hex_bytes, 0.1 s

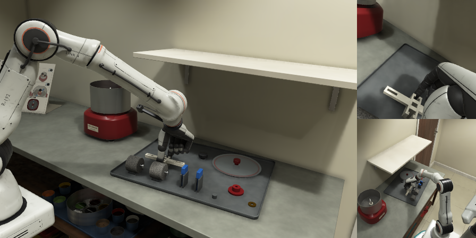R -23 517 1024, -19 98 1, 40 7 91, 38, tips 21 26 177, 22 107 178, 9 62 106, -14 57 94, -30 56 85. Base. Camera 1355, 2 32 95, 100 -5 0

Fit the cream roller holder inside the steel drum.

800800800800800800CE48008008008057DB800800800800800800800800800800800800800
